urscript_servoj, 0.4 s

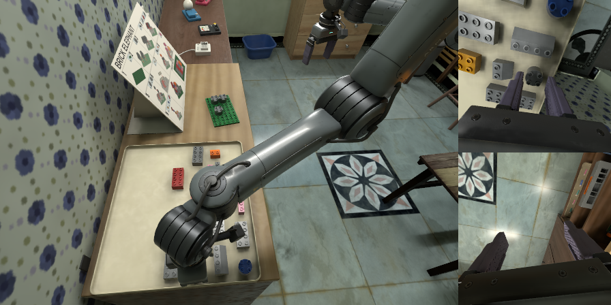R joints 15 -9 -31 78 7 -95 25, 463 7 127, 0 0 -100, 0 100 0, 94. L joints 2 15 95 69 24 -83 -46, -8 707 47, 0 0 -100, -95 30 0, 37. Torso joints 657. Base. Camera -139 708 609, 54 -29 -79, -45 -89 3
servoj([0.2633, -0.1512, -0.5458, 1.3567, 0.1200, -1.6599, 0.4447]) # right
rq_move(0) # right
servoj([0.0311, 0.2552, 1.6518, 1.2022, 0.4208, -1.4433, -0.8033]) # left
rq_move(154) # left
set_torso([0.657])
set_base([0.000, 0.000, 0.0000])

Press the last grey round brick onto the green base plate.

servoj([0.0468, 0.2761, 1.6804, 1.1162, 0.3945, -1.3700, -0.8001]) # left
set_base([0.000, 0.000, 0.0001])
